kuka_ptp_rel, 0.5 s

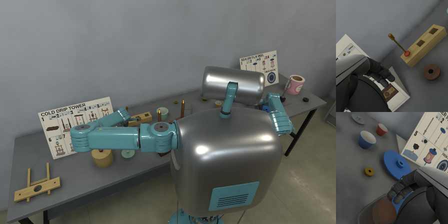R joints 38 41 -9 54 41 -53 -3, 564 -547 91, -1 0 -100, 97 -26 -1, 52, tips 15 12 125, 21 79 125, 4 79 125. L joints 89 84 -108 120 40 -51 70, 438 410 179, 0 0 -100, -97 -23 0, 74, tips 15 -2 124, 22 -91 126, 4 -91 125. Torso joints 351. Base. Camera -502 320 1104, 74 -14 -65, -17 -99 2

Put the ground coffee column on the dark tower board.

R: PTP_REL {A1 -7.67, A2 8.14, A3 4.45, A4 19.82, A5 8.37, A6 -11.37, A7 -0.64}
R: GRIP(36.4)
R: SET_index({index_x 0.4, index_y -2.5, index_z -0.3})
R: SET_middle({middle_x -0.1, middle_y -2.7, middle_z -0.7})
L: GRIP(74.3)
